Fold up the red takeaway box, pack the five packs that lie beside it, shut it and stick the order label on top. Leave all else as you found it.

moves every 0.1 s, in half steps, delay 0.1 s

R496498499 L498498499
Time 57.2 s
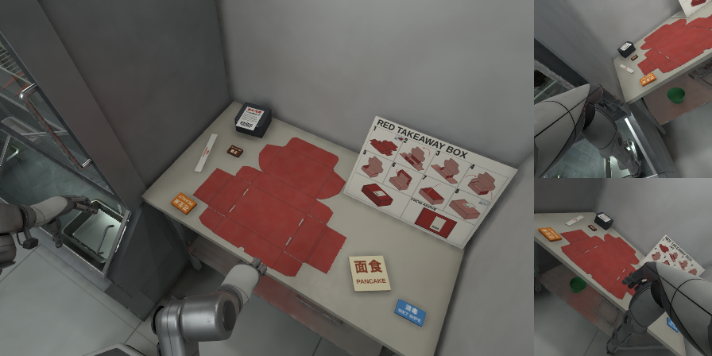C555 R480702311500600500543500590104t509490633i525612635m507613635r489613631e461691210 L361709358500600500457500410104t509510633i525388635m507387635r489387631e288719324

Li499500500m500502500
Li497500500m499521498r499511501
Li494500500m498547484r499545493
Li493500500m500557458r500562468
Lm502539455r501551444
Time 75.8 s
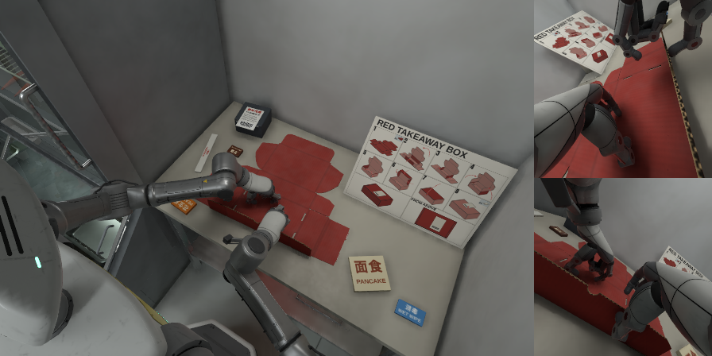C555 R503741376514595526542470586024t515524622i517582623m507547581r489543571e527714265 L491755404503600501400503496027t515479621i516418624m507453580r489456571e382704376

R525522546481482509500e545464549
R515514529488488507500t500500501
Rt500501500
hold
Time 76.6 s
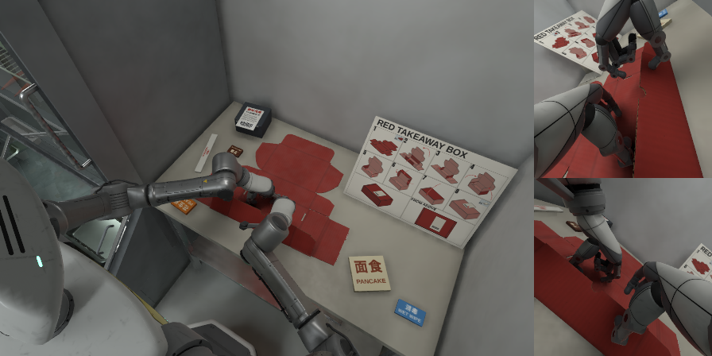C555 R506744383506598517533482593028t515520623i517582623m507547581r489543571e534710270 L491755404503600501400503497027t515480621i516419624m507453580r489456571e382705376

R480440437509478498500
R500448452504474499500
R537466485502468499500e577440475
R571484515498464499500t500499500
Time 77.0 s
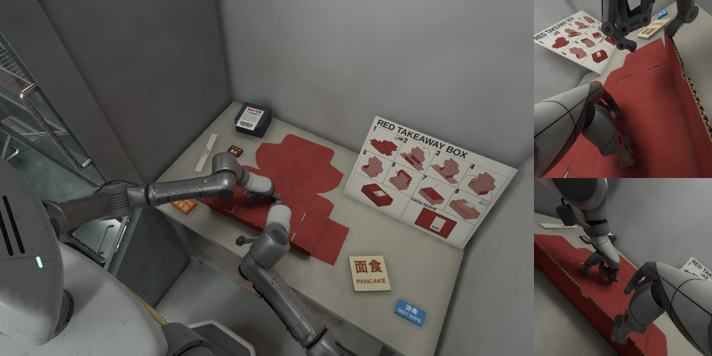C555 R504732371504597523517476596026t515522622i517582623m507547581r489543571e545703260 L491755404503600501400503497027t515479621i516419624m507453580r489456571e382705376

R587494532496464501500
R588500536498462501500 L494522492
R582510541498462501500t500499500 L495504495499490498500
R576522548499464502500 L496486491499482498500
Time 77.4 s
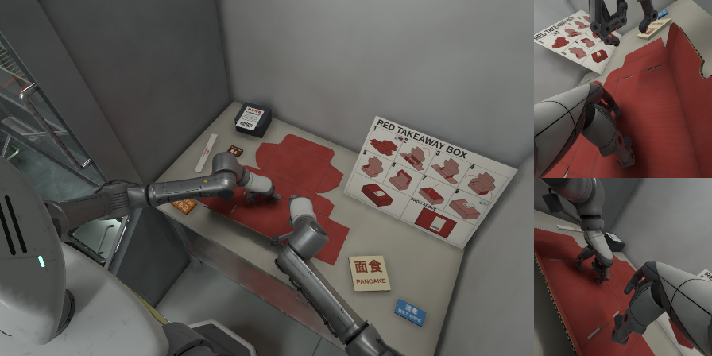C555 R522732378499598521490479597027t515521622i517582623m507547581r489543571e561684263 L491755404503600500400503496027t515480622i517420624m507453580r489456571e382705376

R571534552499464502500 L482484466i500499500
R565538553499464502500 L470490444t500500499
R547526542502474501500 L473500455t501495498
R532512527502486499500e509428567 L488506482t501495498
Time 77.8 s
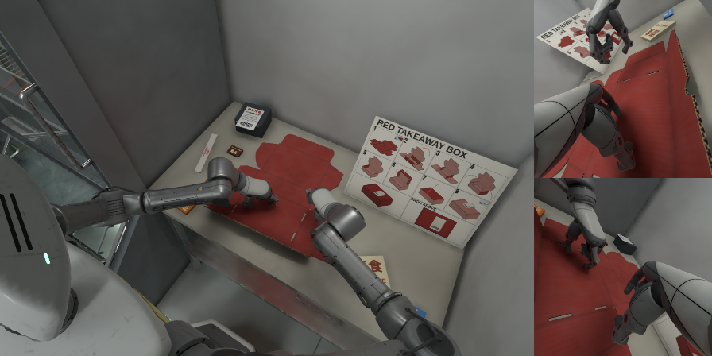C555 R536740389492598519465479591028t515520622i517582623m507547581r489543571e568665278 L488753396504600500401504489032t514485624i517419624m507453580r489456571e376710370

R521512516500490500500e502436561 L497508497
R522514516500490500500e497438565 L500508500t500498499
R522514518501490498500e491446566 L501508498
R520510520499492496500 L499506498
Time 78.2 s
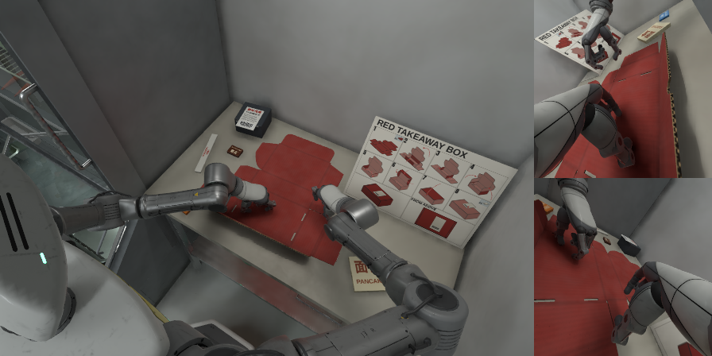C555 R542744393490598519457478588028t515520622i517582623m507547581r489543571e568652290 L487755395504600500401504489028t515480622i517419624m507453580r489456571e376710369

R519512522499488498500 L498508499
R535526532498478499500 L498514499
R547536540500472500500 L499520498
R530528527499480502500 L498520499
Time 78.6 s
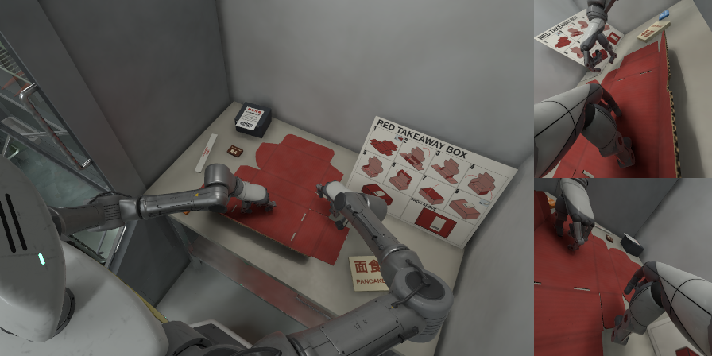C555 R548748400489598518447479582028t515520622i517582623m507547581r489543571e560667296 L487755395504600500401504489028t515480621i517419623m507453580r489456571e377710369

R508512510 Lt500499502
Lt500498503
hold
R502500501 L499520498t500498504i500499501
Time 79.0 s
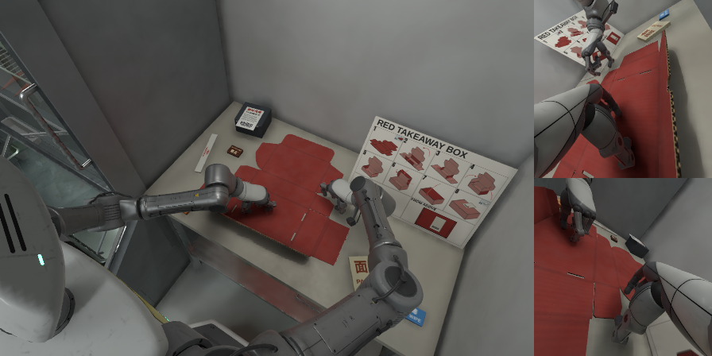C555 R551751402487598517442478579028t515520622i517582623m507547581r489543571e557669299 L487755395504600500401504489028t515480620i517419623m507453580r489456571e377710369

R499510502 L499524498
R497520505502498501500 L499528498
R497522505 Lt500498504
R495516503
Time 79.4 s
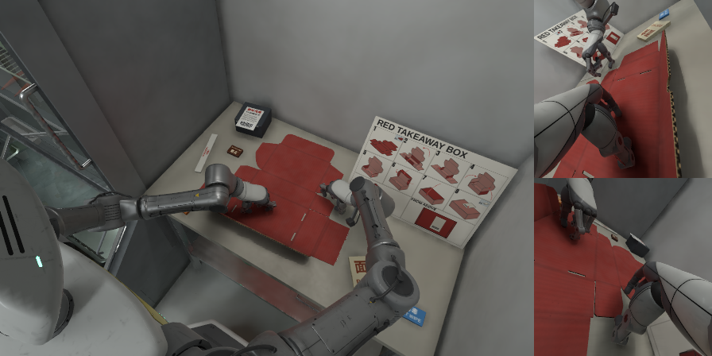C555 R550753403487597518441478578028t515520622i517582623m507547581r489543571e554672301 L487755395503600500401503489028t515481621i517419623m507453580r489456571e377710369

R495508503502502501500 Lt500498505
R491504504503500503500
R488502505507500506500t500500501 Lt500497505i500498501
R489502503509500506500
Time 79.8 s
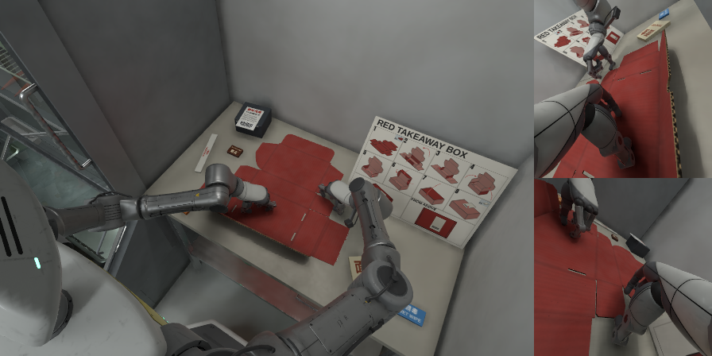C555 R549754404486597520442476577030t514518622i517582623m507547581r489543571e553674301 L487755395503600500401503489028t515481621i517419623m507453580r489456571e378710370

R491502502510500509500 Lt500497505
R491504502512500509500t501504501 Li499498501
R489504501512500509500t501505501 L496530499
R489506501510500509500t501507501 Lt500496504
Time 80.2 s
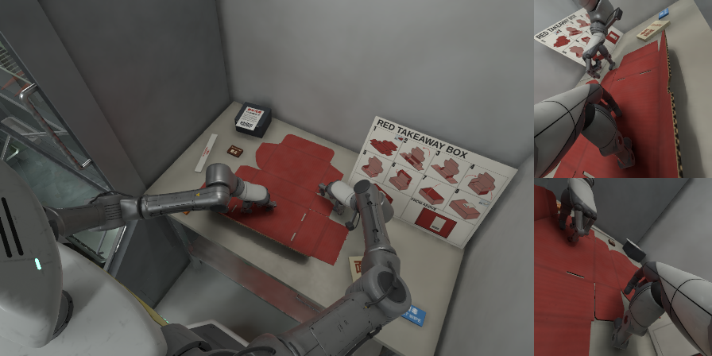C555 R549753404481595527443467575032t514516622i517582623m507547581r489543571e553677299 L487755395502600500401503489028t515481622i516419624m507453580r489456571e378709370

R489506503t501508500
Rt502510500 Lt500496504
R488502505503500505500
R486496505505500505500t502511500 Lt500495504
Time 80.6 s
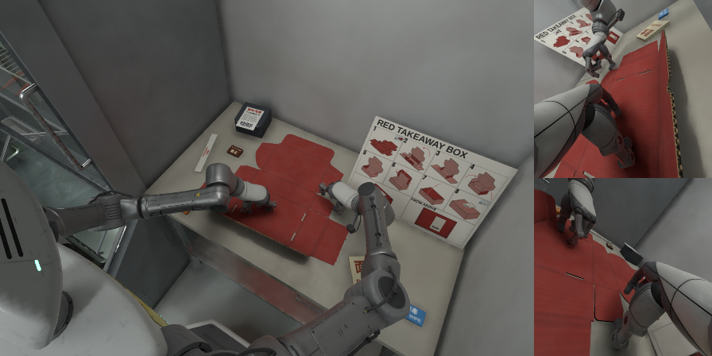C555 R549752404479593529444464574033t514515623i517582623m507547581r489543571e552677298 L487755395502600500401503489028t515480622i516419624m507453580r489456571e378709370

R486488505508500508500t502513499
R484482504511500511500t503514498e501506490
R480474505513500512500t503516497
R475470508513498512500t503517497 Lt501494504
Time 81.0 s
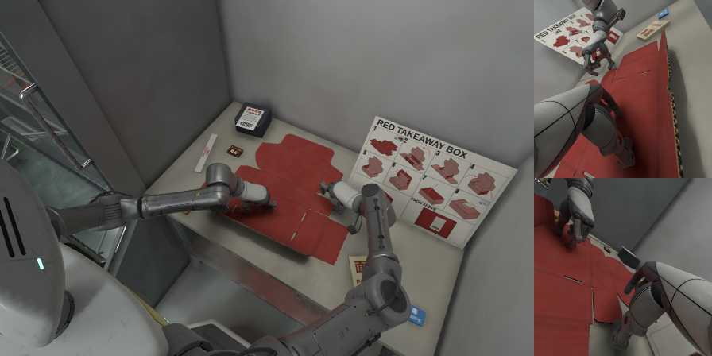C555 R549750404475590535445457572035t513513624i517582623m507547581r489543571e554678296 L487755395502600500401502489028t515481622i516419624m507453580r489456571e377709370

R468468510513492514500t503519497
R461470512511486513500t504521497
R459476514506478510500t503518497 Lt501493503
R452484516500474506500
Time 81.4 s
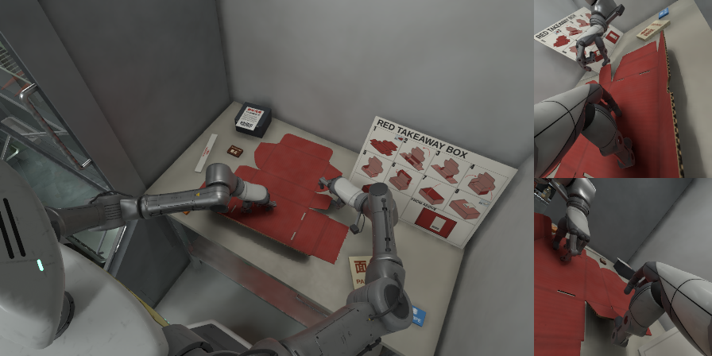C555 R545741405467586539443449564026t515522621i517582623m507547581r489543571e552678298 L487755395502600500401502489029t515481622i516418624m507453580r489456571e377709370

R461496514499482504500 Lt501493503
Rt500501501
R500498500502498501500t499497502 L499530498501498498500
Rt499494502 Li500501500
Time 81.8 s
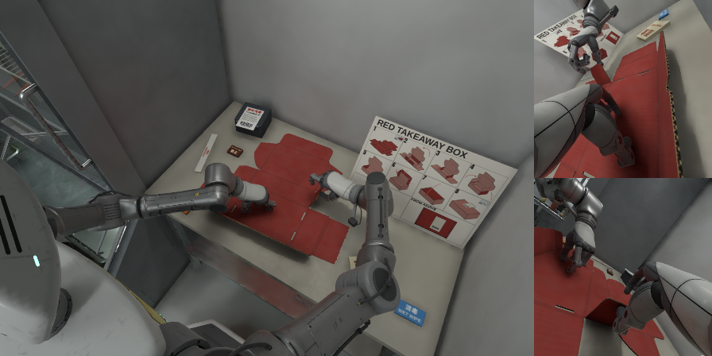C555 R539740407461585535437448557015t517533620i517582623m507547581r489543571e549677303 L487755395503600500401503489028t515479622i516417624m507453580r489456571e377710370

Rt499493501
Rt499493501 Li500501500
Rt499494501
Rt499495501
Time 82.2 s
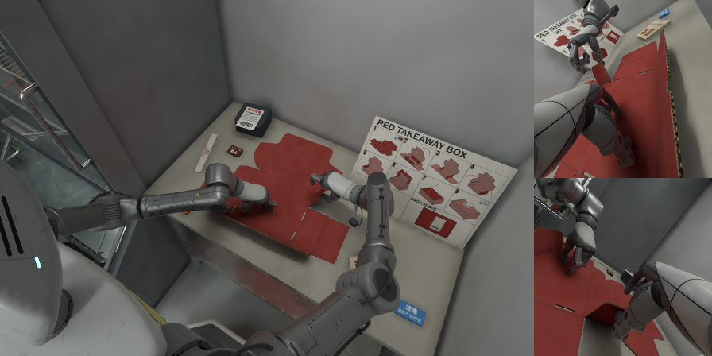C555 R539740407461585536437447557024t515524622i517582623m507547581r489543571e549677303 L487755396502600500401502488028t515480622i516418624m507453580r489456571e378710370

Rt499496500 Lt501493503i500502500
hold
hold
hold
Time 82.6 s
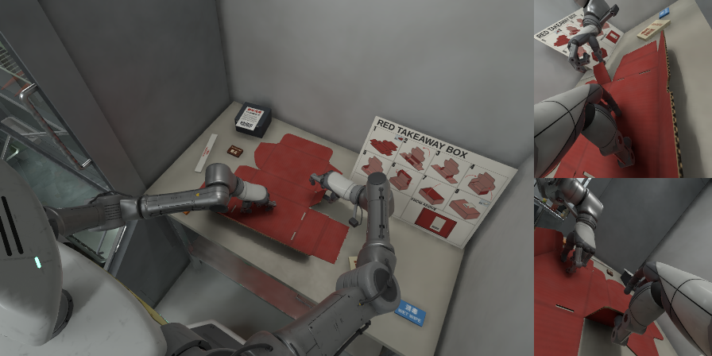C555 R539740407461585536437447557029t514519622i517582623m507547581r489543571e549677303 L487755396502600500401502488028t515480622i516418624m507453580r489456571e378710370

hold
R492502506489498489500i500497500
R482506514479494478500i500495500 Li500502500
R479506517476494473500e502458532
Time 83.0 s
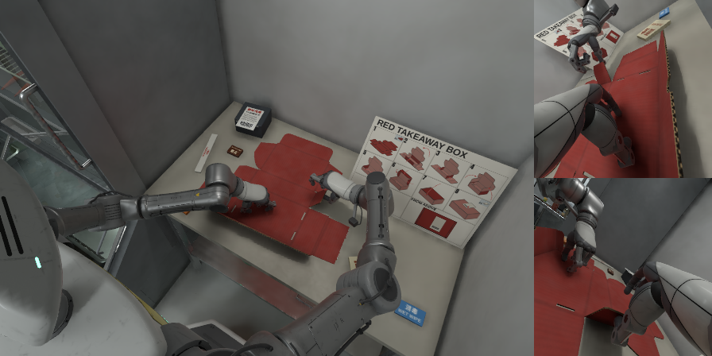C555 R538740408466589531433454558029t514519622i517580623m507547581r489543571e550674305 L487755396502600500401502488028t515480622i516419623m507453580r489456571e378710370

R479506515477494471500i501495500
R485506510475496470500i500495500 Lt501492502
R487506509475498470500i500495500
R489506509477500471500i500495500
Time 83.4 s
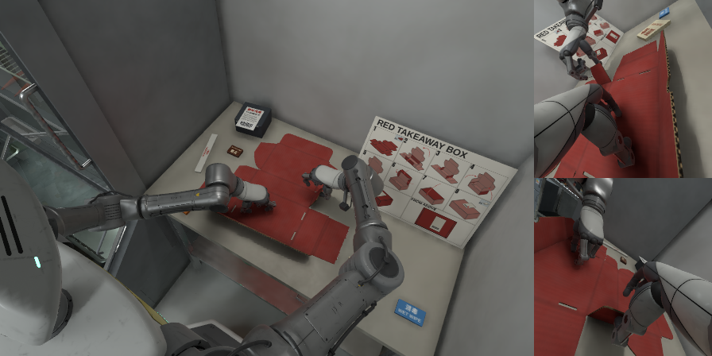C555 R535742410485598512424480562026t514518622i517573623m507547580r489543571e549666312 L487755396502600500401502488028t515480622i517419623m507453580r489456571e378710370

R490506508479500471500i500495500
R495504503486500482500i500495500
R502502499i500495500 Li500501500
R507502496i501495500
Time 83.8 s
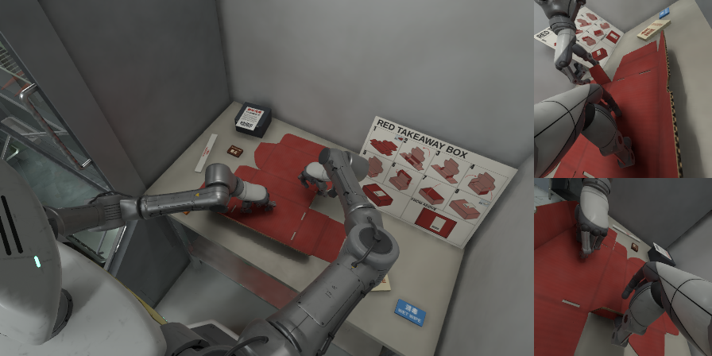C555 R534743410500600500422500563023t514518622i518568624m507547580r489543571e548661317 L487755396503600500401503488027t515480621i517419623m507453580r489456571e378710370

R507500496i501495500
R505500495i501495500
R505502497i500495500 Lt501491502
R505502497i500495500 Li500501501
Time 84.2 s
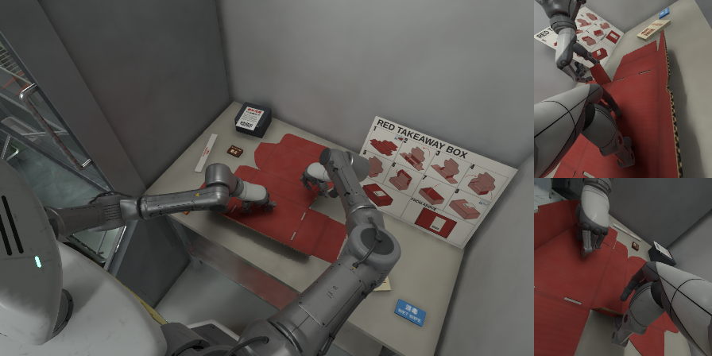C555 R535743410500600500422500563020t514518622i519562624m507547580r489543571e548661316 L487755396503600500401503488027t515480621i517419623m507453580r489456571e377710370

R502500499i500495500
Rt500504500i500498499
R498500499t501513498i502491494m500500498r500500498
Rt502522495i504484489m500500496r500500497 Li500500501
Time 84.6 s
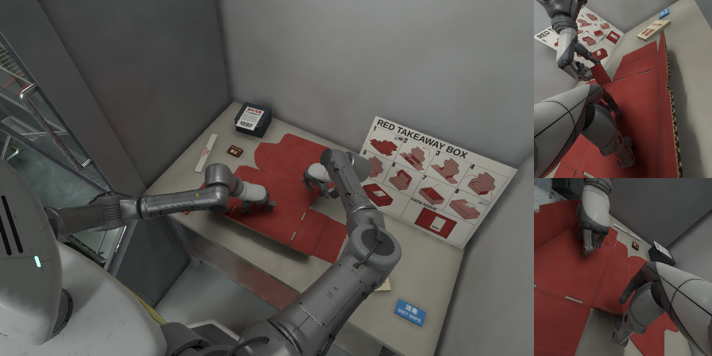C555 R535743409500600500422500563015t515520622i520557623m507547580r489543571e548661316 L487755396503600500401503488027t515480621i517419623m507453580r489456571e377710370

R498500499t502525492i505480486r500500497
R494496492502504499500t501518494i503488492m500500497r500500497
R488490484503506497500t502523493i504483490m500500497r500500497e530484473
R485488477505508497500t502523493i504483489m500500497r500500497e535480470
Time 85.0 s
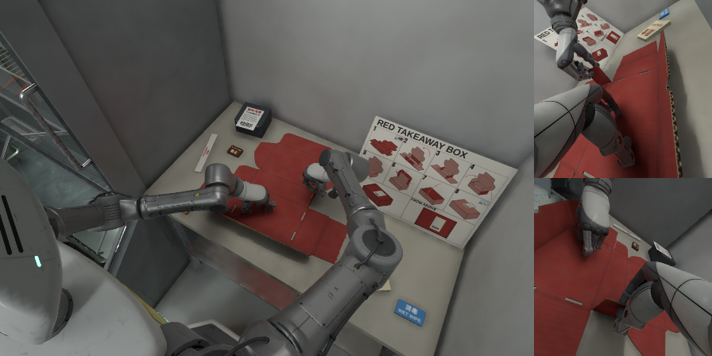C555 R534743409501600501424500565000t517533620i522547618m507547576r489543567e552660313 L487755396503600500401503488027t515480621i517419623m507453580r489456571e377710370

R484492475504508499500t502523492i504482487m500500497r500501497e531484469
R484496473504508499500t502524490i504482485m500500497r500501497e527490468
R483500473504508499500t502524490m500500497r500501497e524488471
R480502474505508497500t502524490i505481484m500500497 Lt501492502
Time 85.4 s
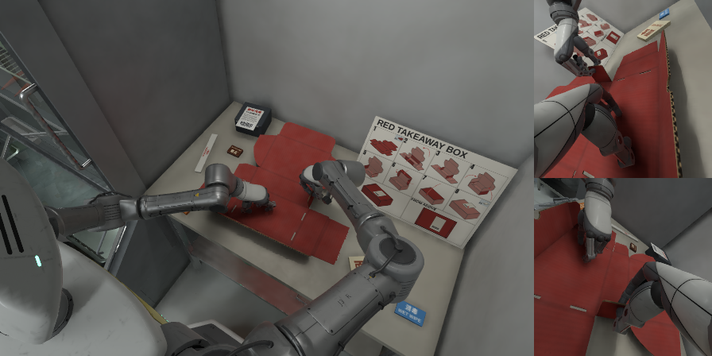C555 R531740404504600505427499569000t517533622i521547620m507547572r489544563e558656306 L487755395503600500401503488027t515479621i517419623m507453580r489456571e377710369

R478504473507508498500t502524490m500501497r500501498
R478508473506512500500t502524490 Li499499501
R479512471506514500500t502524490r500502499
R476518473508514500500t502524490m500501499e513520468
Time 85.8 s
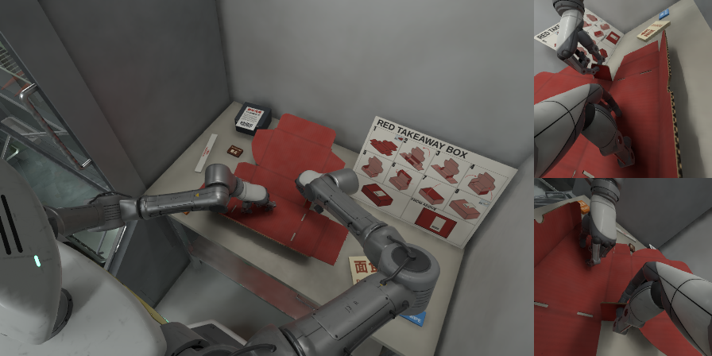C555 R528740400507599510432497573000t517533622i521547620m507548568r489546561e562654300 L487755395503600500401503489027t515479621i517419623m507453580r489456571e377710369

R476520475510514501500t502524490e508536463 Lt501493502
R476524475511512499500t502524490e502558455 Li499499501
R479524478511512499500t502524490e497568451
R489518487508508500500t502524490
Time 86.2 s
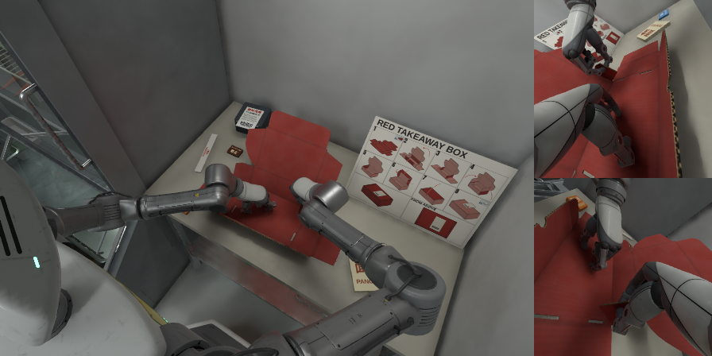C555 R523742395510598516439493579000t517533622i521547620m507549568r489547560e564664292 L487755395503600500401503489027t515479621i517419623m507453580r489456571e377710369

R495510495t502524490
Rt502524490
Rt502524490
Rt502524490 Li499498501
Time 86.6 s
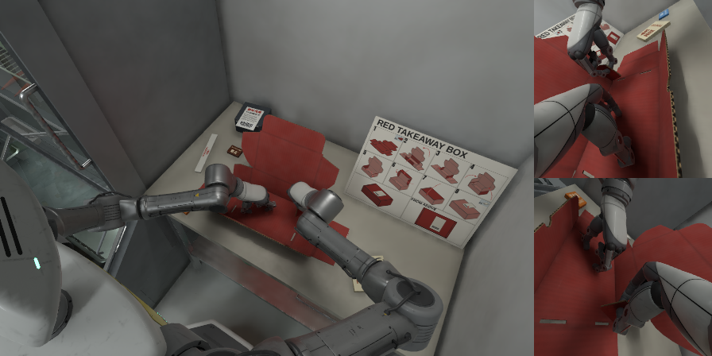C555 R522743395511598519440491580000t517533622i521547620m507549568r489547560e563666290 L487755395503600500401503489027t515479621i517419623m507453580r489456571e377710369

R499508498499502502500t502524490 Li499498502
R495512495503508503500t502524490
R492516492508516502500t502524490 Lt501494503
R489518487510520503500t502524490
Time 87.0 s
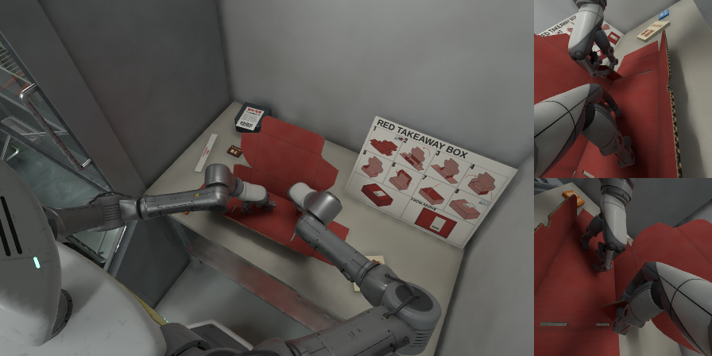C555 R521744394512597520445489583000t517533622i521547620m507549568r489547560e562672286 L487755395504600500401504489027t515479621i517419623m507453580r489456571e377710369

R489518487510520503500t502524490 Lt501494502
R489518489510518503500t502524490
R489516489508518500500t502524490
R492516492506512502500t502524490
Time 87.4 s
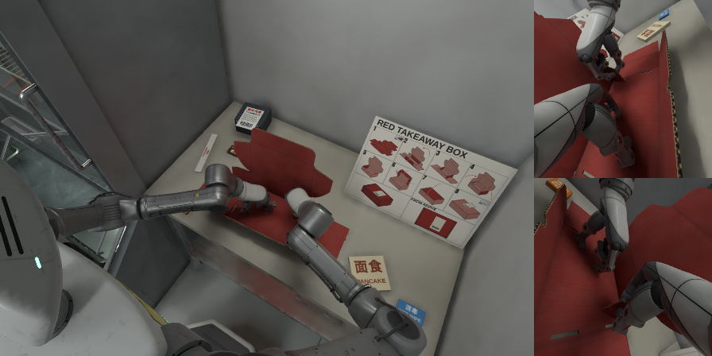C555 R520747392515596525456484588000t517533622i521547620m507549568r489547560e557685278 L487755395504600500401504489027t515479621i517420623m507453580r489456571e377710369

R495516497t502524490 Li499497501
R497518497t502524490 Lt501494502
R497524497t502524490 Li499497502
R497524497t502524490 Li499497502
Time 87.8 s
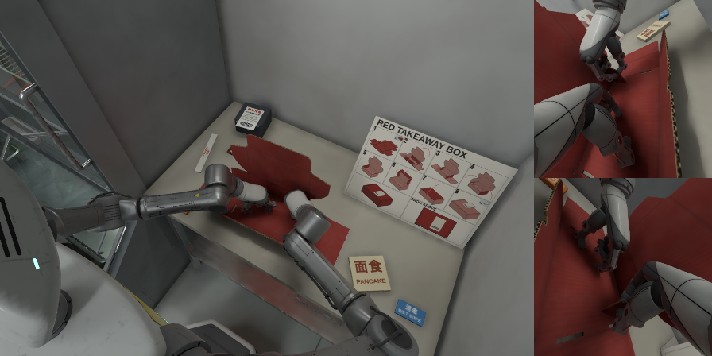C555 R520748392515595526458482589000t517533622i521547620m507549568r489547560e555687277 L487755395504600500401504489027t515479621i517419623m507453580r489456571e377710369

R497524497t502524491i504482486
Rt502524491 Lt501495503
Rt502524491 Li499496502
Rt502524491 L496522501
Rt502524491 L479492509498488499500
Rt502524491 L459458520494478498500
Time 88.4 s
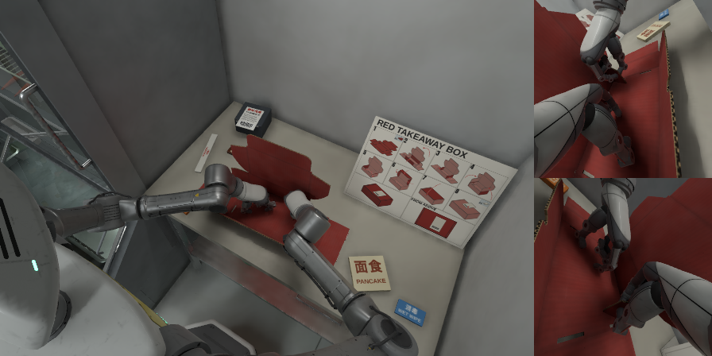C555 R520748392515595526458482589000t517533621i521547619m507549567r489547560e555687277 L487755395503600500401503488025t515476622i516417624m507453580r489456571e376710369

Rt502524491 L447438529493472496500t500501500i500501500
Rt502524491 L439444533491468495500t499505499i500503499
Rt502524491 L440462540491464494500
Rt502524491 L443476543491464494500i500502499
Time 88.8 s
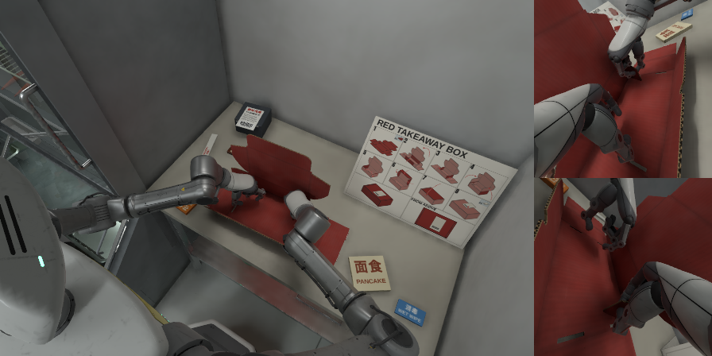C555 R520748392515596526458483589000t517532621i521547619m507549567r489547560e555687277 L475744402507600495406505466026t515477623i516418624m507453580r489456571e366710367

Rt502524491 L445482541491464494500i500501499
Rt502524491 L445484541491464494500
Rt502524491 L445484541491466494500t500501500
Rt502524491 L447484542491466494500
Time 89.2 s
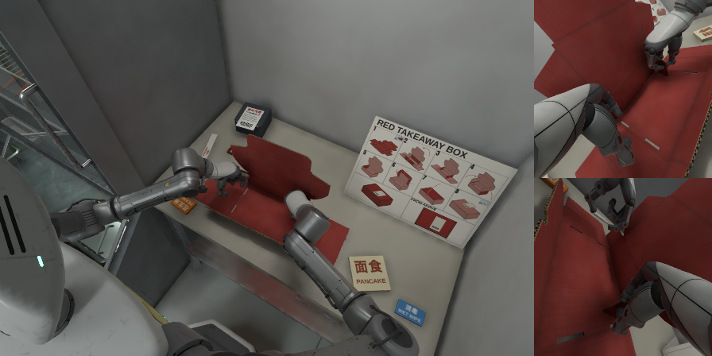C555 R520748392515596526458483589000t517532621i521547619m507549567r489547560e555687277 L464740411514599491419507442027t515479623i517419623m507453580r489456571e359712362

Rt502524491 L449484544491464494500
Rt502524491 L456484548491466495500
Rt502524491 L481492561490478497500
Rt502524491 L514504572490488499500
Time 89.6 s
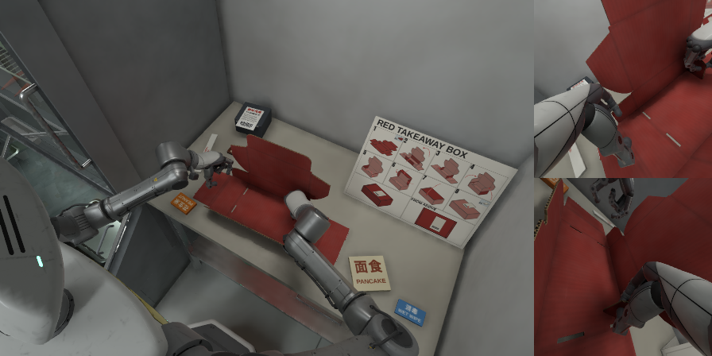C555 R520748392515596526458483589000t517532621i521547619m507549567r489547560e555687277 L454737421521597488436505423028t515480623i517419623m507453580r489456571e358712361

Rt502524491 L532516567492496500500
Rt502524491 L536526549494500500500
Rt502524492 L529538516498500501500
Rt502524492 L517542484
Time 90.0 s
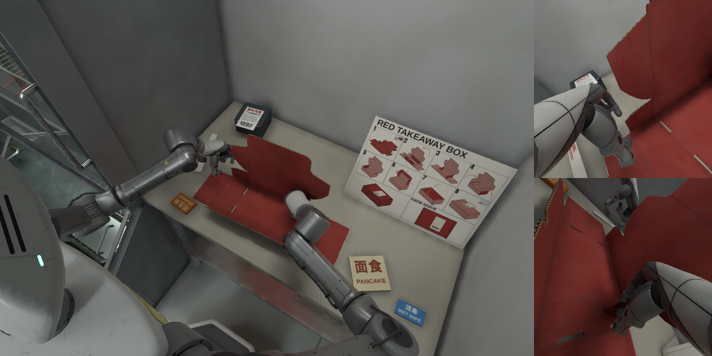C555 R520748392515596526458483589000t517532621i521547619m507549567r489547560e555687277 L460741433522596482438500421028t515480623i516419623m507453580r489456571e366710368

Rt502524492 L499530458505500503500
Rt502524491 L487512442507502504500
Rt502524491 L486504436509502506500
Rt502524491 L497504435512502508500
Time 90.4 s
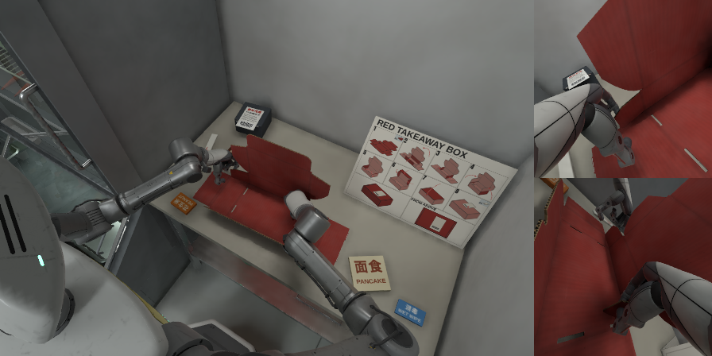C555 R520748392515596526458483589000t517532621i521547619m507549567r489547560e555687277 L459746424519597486438501422028t515480623i516418623m507453580r489456571e363714359

Rt502524491 L509504436514504508500
Rt502524492 L520502441512504508500
Rt502524492 L530502450510502509500
Rt502524491 L534502459508500508500i500502500
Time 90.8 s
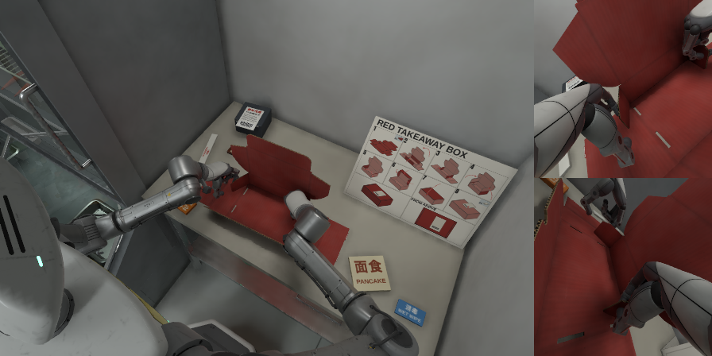C555 R520748392515596526458483589000t517532621i521547619m507549567r489547560e555687277 L462746411513599496436505423028t515480623i516417624m507453580r489456571e365719352

Rt502524491 L523500477i500502500
Rt502524492 L511500489i500502500
Rt502524492
Rt502524492 L505500497499504502500
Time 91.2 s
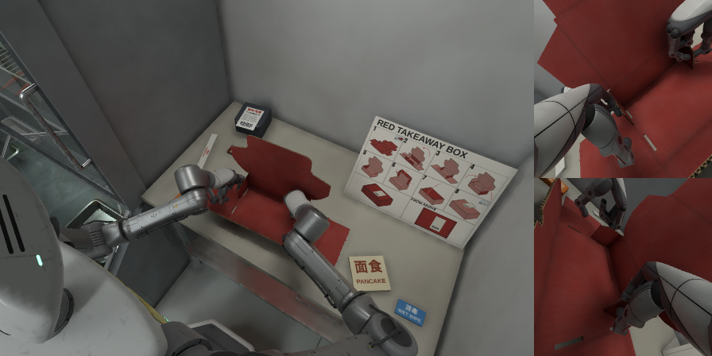C555 R519748392515596526458483589000t517533621i521547620m507549567r489547560e555688277 L465746408511599499437506422028t515480623i516419624m507453580r489456571e368720350

Rt502524492
Rt502524492
Rt502524492 L500496494502502501500
Rt502524491 L475468485505500497500
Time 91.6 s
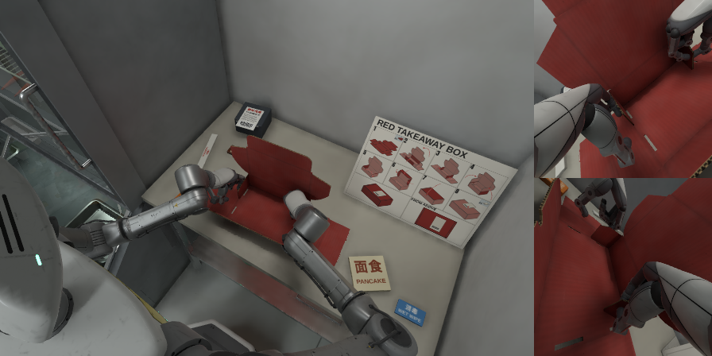C555 R519748392515596526458483589000t517533621i521547620m507549567r489547560e555688277 L465746408511599498437506423027t515480623i517420624m507453580r489456571e368720350

Rt502524491 L449440474508496494500
Rt502524492 L428442460513494491500
Rt502524492 L420464443513496491500i500499500
Rt502524491 L426492428510496492500
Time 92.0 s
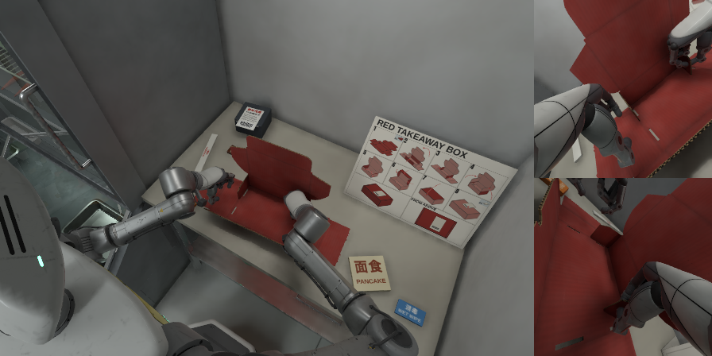C555 R519748392515596526458483589000t517533621i521547620m507549567r489547560e555688277 L454736401516598506440515421027t515480623i517420624m507453580r489456571e354721339

Rt502524491 L438514417508498492500
Rt502524491 L446530409508500494500
Rt502524491 L453540413507500496500
Rt502524491 L474558451510498492500
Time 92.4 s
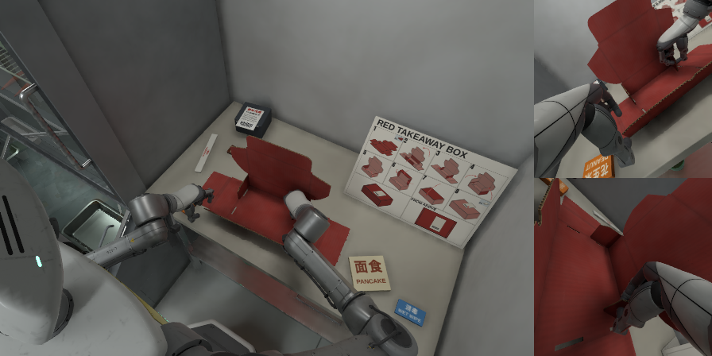C555 R519748392515596526458483589000t517533621i521547620m507549567r489547560e555688277 L441739383521597513442523422028t515480623i517419624m507453580r489456571e340720313

Rt502524491 L498570493513498489500e492494431
Rt502524491 L516548527505500495500
Rt502524491 L529512547495502505500
Rt502524491 L539486556487502511500
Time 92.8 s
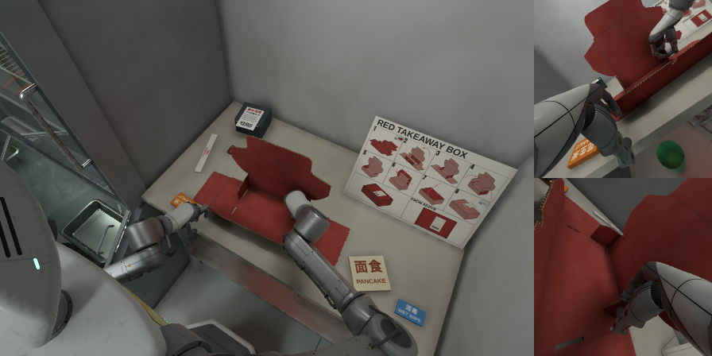C555 R519748392515596526458483589000t517533621i521547620m507549567r489547560e555687278 L441749383525595519444530423028t515480623i517419623m507453580r489456571e342720312

Rt502524491 L547474550484504514500
Rt502524492 L559472535483506518500
Rt502524492 L572474515484506521500
Rt502524492 L575482491487506519500
